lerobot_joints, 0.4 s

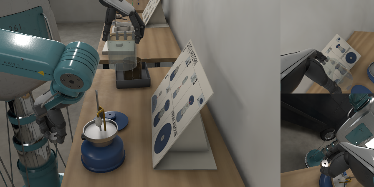R joints 92 33 -105 55 121 -107 -141, 465 -296 217, 0 -1 -100, -95 30 0, 19, tips 15 29 124, 24 63 125, 7 62 125. L joints 108 18 -96 107 68 -93 103, 466 46 343, -1 0 -100, -96 -26 0, 86, tips 15 9 124, 21 -92 125, 4 -91 125. Torso joints 439. Base. Camera 858 -667 608, -37 79 -49, 91 42 -2
{"right_j1.pos": 92.0, "right_j2.pos": 33.0, "right_j3.pos": -104.9, "right_j4.pos": 54.5, "right_j5.pos": 121.2, "right_j6.pos": -106.8, "right_j7.pos": -140.8, "right_grip.pos": 20, "right_thumb_x.pos": 14.6, "right_thumb_y.pos": 28.7, "right_thumb_z.pos": 124.0, "right_index_x.pos": 24.0, "right_index_y.pos": 63.2, "right_index_z.pos": 125.1, "right_middle_x.pos": 6.8, "right_middle_y.pos": 62.4, "right_middle_z.pos": 124.8, "left_j1.pos": 108.5, "left_j2.pos": 18.3, "left_j3.pos": -96.1, "left_j4.pos": 106.9, "left_j5.pos": 68.4, "left_j6.pos": -93.4, "left_j7.pos": 102.9, "left_grip.pos": 89, "left_thumb_x.pos": 15.1, "left_thumb_y.pos": 9.3, "left_thumb_z.pos": 123.9, "left_index_x.pos": 21.3, "left_index_y.pos": -91.7, "left_index_z.pos": 125.2, "left_middle_x.pos": 3.6, "left_middle_y.pos": -91.0, "left_middle_z.pos": 125.4, "t1.pos": 438.6, "forward.pos": 0.0, "left.pos": 0.0, "turn_left.pos": 0.0}

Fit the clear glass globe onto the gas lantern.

{"right_j1.pos": 92.0, "right_j2.pos": 33.0, "right_j3.pos": -104.9, "right_j4.pos": 54.5, "right_j5.pos": 121.2, "right_j6.pos": -106.8, "right_j7.pos": -140.8, "right_grip.pos": 5, "right_thumb_x.pos": 17.2, "right_thumb_y.pos": 42.7, "right_thumb_z.pos": 120.0, "right_index_x.pos": 22.3, "right_index_y.pos": 53.6, "right_index_z.pos": 122.1, "right_middle_x.pos": 6.6, "right_middle_y.pos": 58.0, "right_middle_z.pos": 123.0, "left_j1.pos": 109.2, "left_j2.pos": 5.0, "left_j3.pos": -92.8, "left_j4.pos": 94.0, "left_j5.pos": 69.5, "left_j6.pos": -87.5, "left_j7.pos": 90.6, "left_grip.pos": 74, "left_thumb_x.pos": 15.1, "left_thumb_y.pos": -8.0, "left_thumb_z.pos": 127.2, "left_index_x.pos": 21.3, "left_index_y.pos": -78.8, "left_index_z.pos": 125.8, "left_middle_x.pos": 3.9, "left_middle_y.pos": -84.0, "left_middle_z.pos": 125.2, "t1.pos": 438.5, "forward.pos": 0.0, "left.pos": -0.2, "turn_left.pos": 0.0}
